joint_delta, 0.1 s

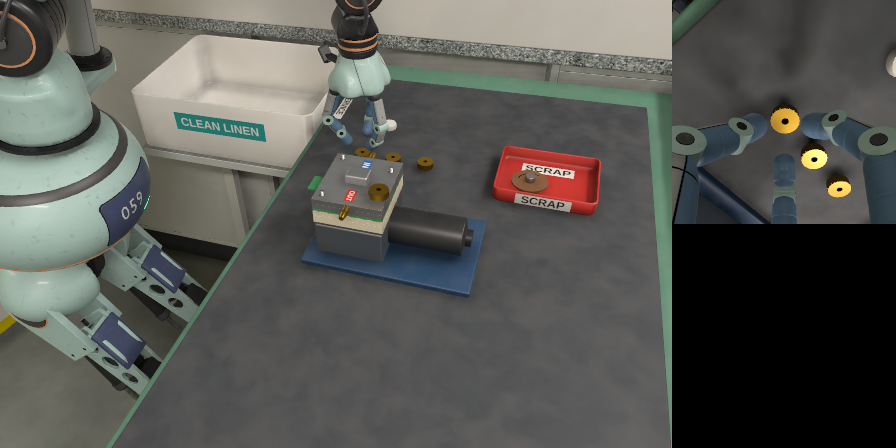R joints -19 28 112 -6 32 5, 413 152 60, 1 0 -100, 94 33 1, 31, tips 0 -23 146, 20 12 147, -20 12 147. Torso joints 258. Base. Camera 595 -674 603, -21 73 -66, 97 23 -6

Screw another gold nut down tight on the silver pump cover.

R501518499498483503499t500500500i500500500m499500500 B500500500
